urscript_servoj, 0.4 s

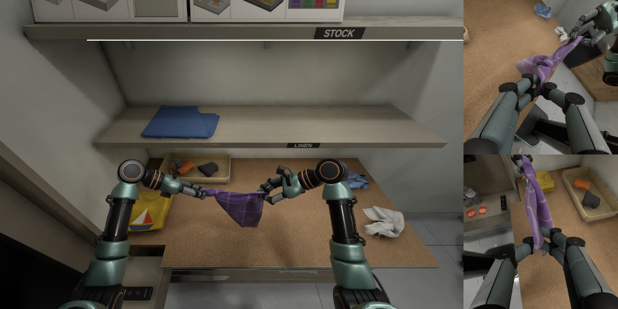R joints 16 9 110 57 -104 37, 498 -109 1102, 15 71 -68, 98 -21 0, 0, tips 0 -4 145, 12 5 148, -12 2 146. L joints 16 12 104 67 -100 71, 501 105 1101, 10 -80 -59, -70 -47 54, 0, tips 0 1 144, 12 -3 148, -12 0 146. Torso joints 850. Base. Head 0 42. Camera 138 0 1619, 74 0 -67, 0 -100 0
servoj([0.2796, 0.1587, 1.9184, 0.9961, -1.8084, 0.6398]) # right
rq_move(255) # right
set_thumb([0.000, -0.004, 0.145]) # right
set_index([0.012, 0.005, 0.148]) # right
set_middle([-0.012, 0.002, 0.146]) # right
servoj([0.2858, 0.2057, 1.8127, 1.1703, -1.7385, 1.2444]) # left
rq_move(255) # left
set_thumb([0.000, 0.001, 0.144]) # left
set_index([0.012, -0.003, 0.148]) # left
set_middle([-0.012, 0.000, 0.146]) # left
set_torso([0.850])
set_base([0.000, 0.000, 0.0000])
set_head([0.0013, 0.7344])

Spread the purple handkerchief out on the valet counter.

servoj([0.2646, 0.1628, 1.9262, 1.0042, -1.7922, 0.6328]) # right
set_thumb([0.000, 0.021, 0.129]) # right
set_index([0.012, -0.017, 0.135]) # right
set_middle([-0.012, -0.017, 0.135]) # right
servoj([0.2598, 0.2258, 1.7921, 1.2386, -1.6853, 1.4873]) # left
set_thumb([0.000, -0.022, 0.129]) # left
set_index([0.012, 0.020, 0.135]) # left
set_middle([-0.012, 0.018, 0.135]) # left
set_base([0.000, 0.000, 0.0001])
